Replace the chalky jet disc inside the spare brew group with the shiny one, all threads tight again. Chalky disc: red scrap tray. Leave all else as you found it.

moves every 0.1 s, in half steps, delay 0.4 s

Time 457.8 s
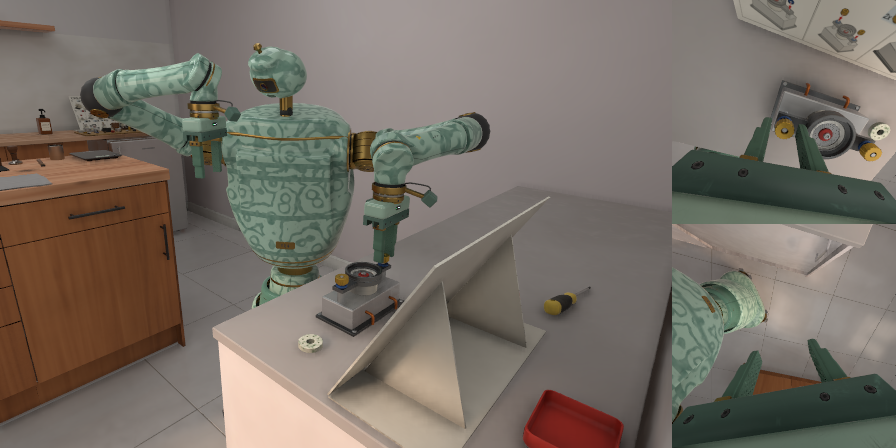C518 R427548491500600500473500404065e359507513 L528584452499600500448500415034e582521500

L500498500
hold
hold
hold
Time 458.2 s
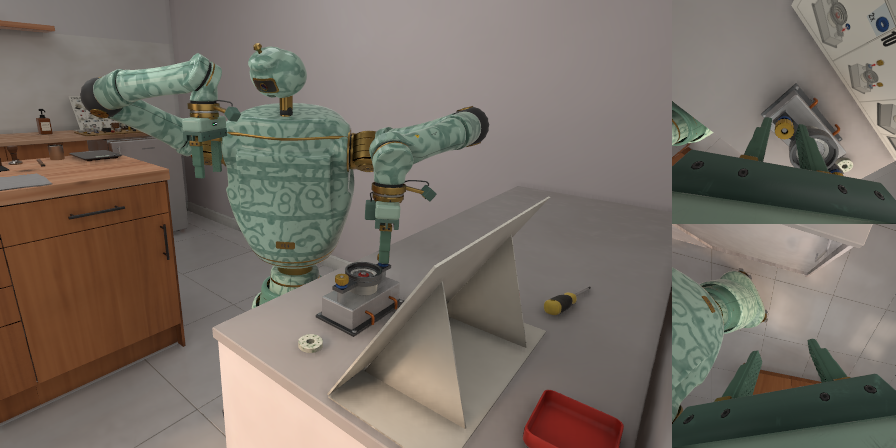C518 R427548491500600500473500404065e359507513 L528584452500600500487500401034e581518500

hold
hold
L500500502500530500500
L500500502500580500500
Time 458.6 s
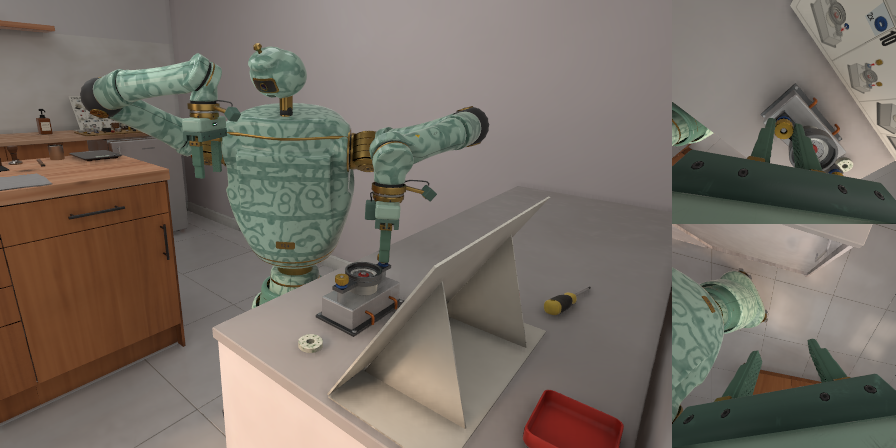C518 R427548491500600500473500404065e359507513 L528584452500600500486500401024e581518500

L500500502500612500500
L500500502500620500500
L500500504500622500500e504518498
L500500504498622500500
L500500504498622500500
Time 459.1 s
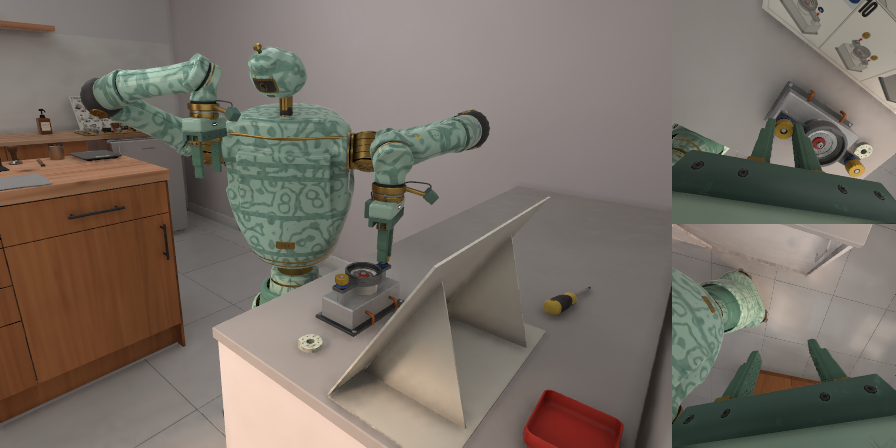C518 R427548491500600500473500404065e359507513 L528584452500600500451500413024e581520500

L500500504500620498500
L500500504500620498500
L502500504498622500500
L502502504498622498500
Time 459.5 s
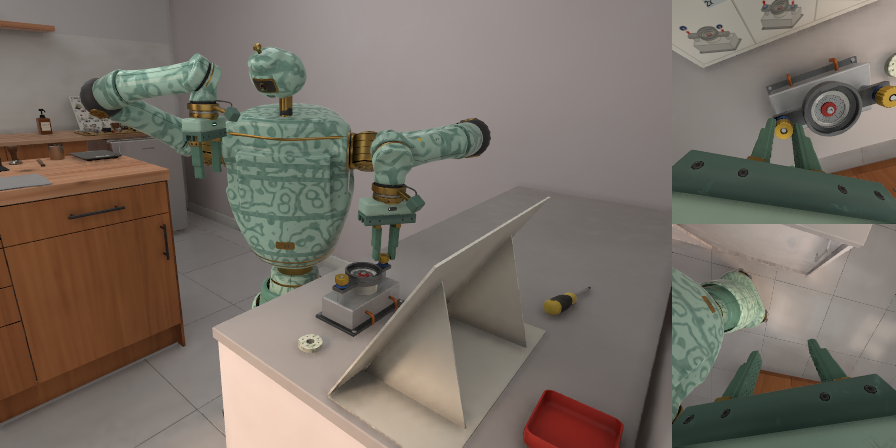C518 R427548491500600500473500404065e359507513 L528584452499600500401499484024e582524499

L502502504498622498500
L502502504500622498500
L504502504498622498500
L504502504498622498500
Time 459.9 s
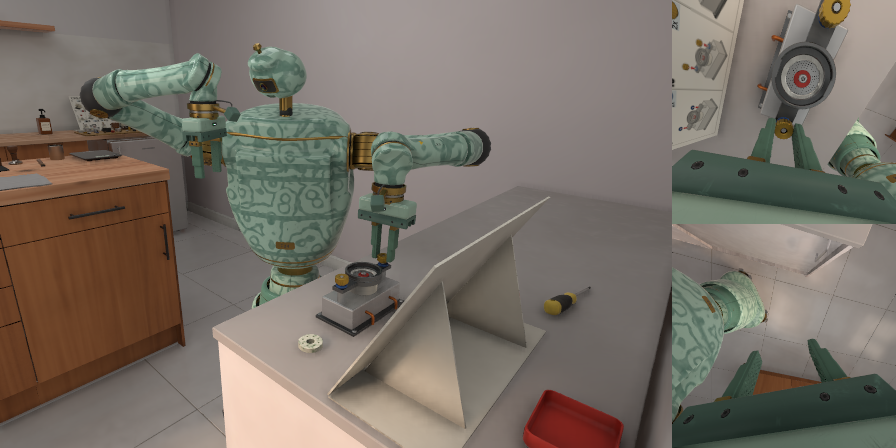C518 R427548491500600500473500404065e359507513 L528584452499600500425499566024e583530498

L504502502498620498500
L504502502498620498500
L504502502498624498500
L504502500496620500500
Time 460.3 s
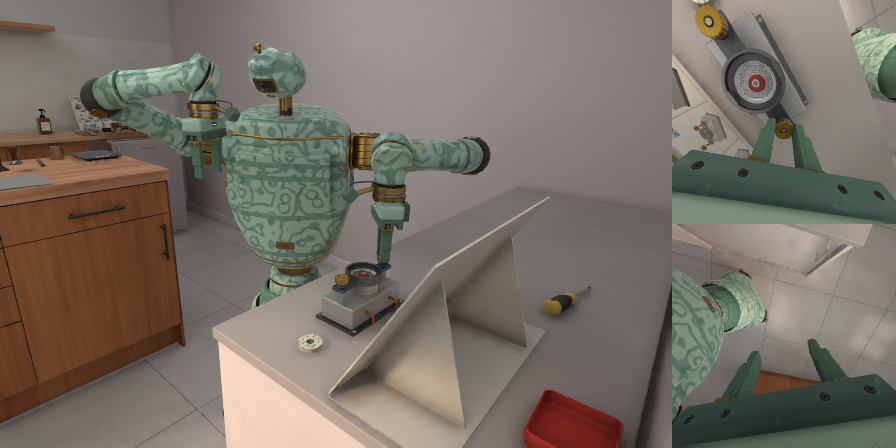C518 R427548491500600500473500404065e359507513 L527584452499600500506500600024e583535498

L504502500496620500500
L502502500496622500500
L502502500498622500500
L502502500498620500500
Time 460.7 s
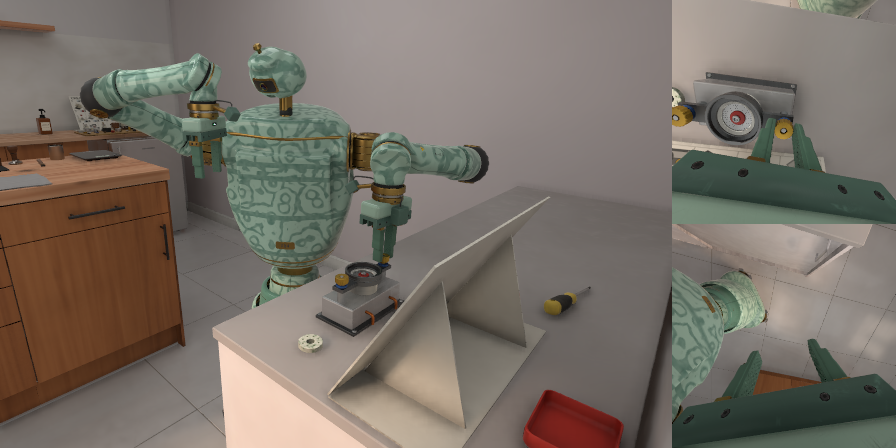C518 R427548491500600500473500404065e359507513 L528584452500600501582500557024e583540497

L502502500498620500500
L500502500498622500500
L500504500498622502500
L500504500498592502500
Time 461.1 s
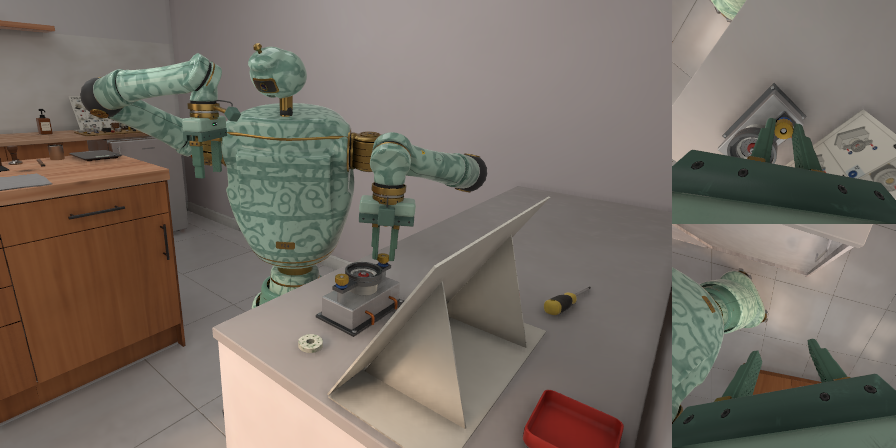C518 R427548491500600500473500404065e359507513 L528584452500600500596500472024e582545496

L500504502498542500500
hold
hold
L500500502500500500500
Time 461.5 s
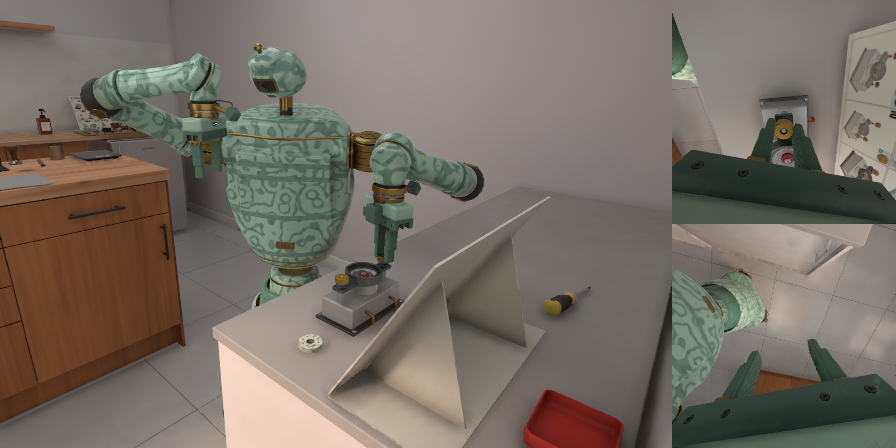C518 R427548491500600500473500404065e359507513 L528584452500600500540500409024e581551495

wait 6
L500498502
L500498502500500500510
L500500502
L500502502
hold
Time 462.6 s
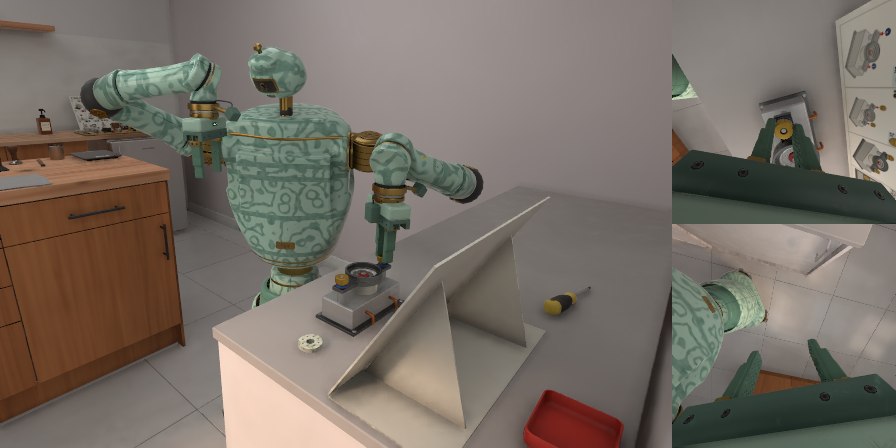C518 R427548491500600500473500404065e359507513 L528584452500600500531500405024e581552495

L500500500500498500500
L500500500500464500500
L500500502500416500500
L500498502500386500500
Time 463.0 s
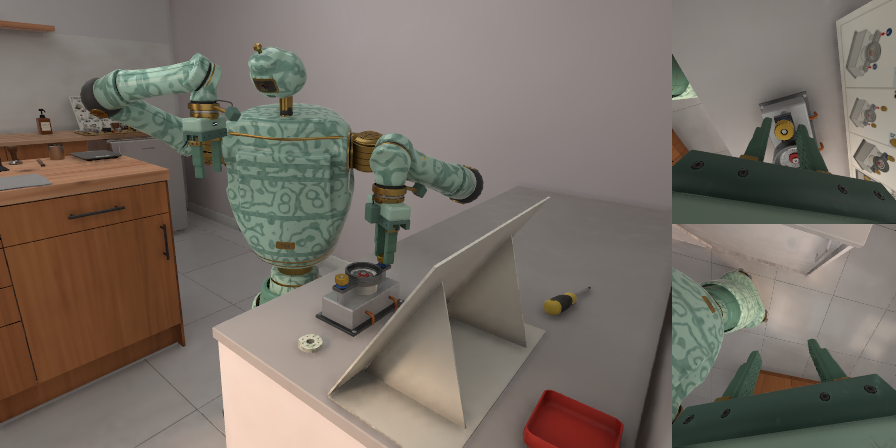C518 R427548491500600500473500404065e359507513 L528584452500600500531500405034e581552496

L500498500502378500500
L500498500502378500500
L498498500500378500500
L500498502500378500500
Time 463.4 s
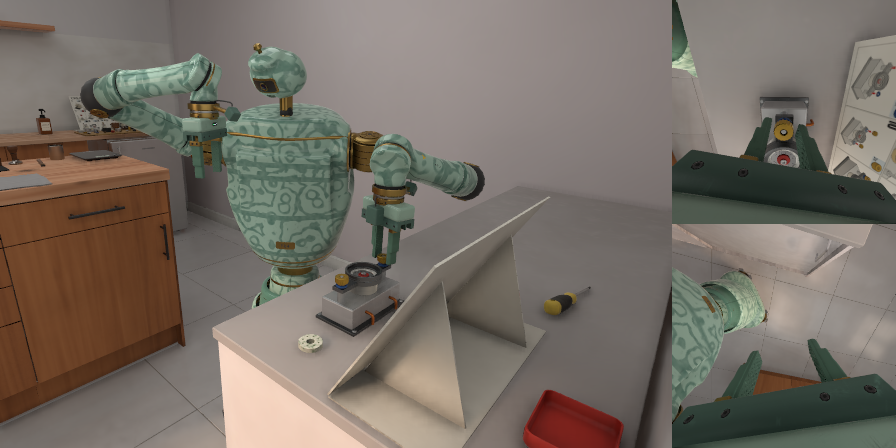C518 R427548491500600500473500404065e359507513 L528585452500600500565500424034e581551496

L500498502500380500500
L500498502502378500500
L500498500502380502500
L500498500500380500500
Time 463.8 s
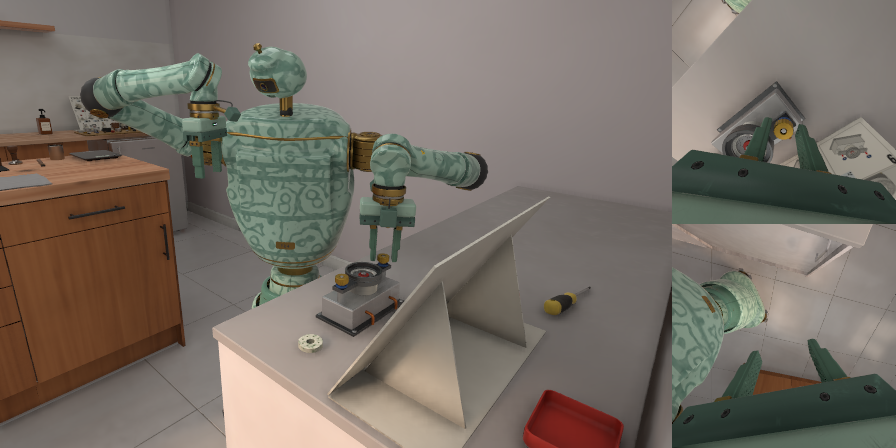C518 R427548491500600500473500404065e359507513 L528585452500600500600500504034e583544496

L500498502500380500500
L500498502500380500500
L500498500502378500500
L500498500502378502500
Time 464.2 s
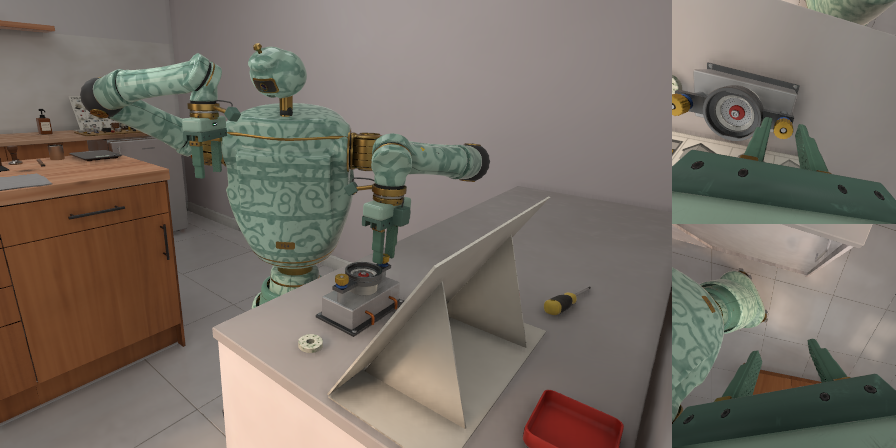C518 R427548491500600500473500404065e359507513 L528585452499600500559500581034e583539497

L500498500500380502500
L500498502500378500500
L500498502502380500500
L500498502502380502500
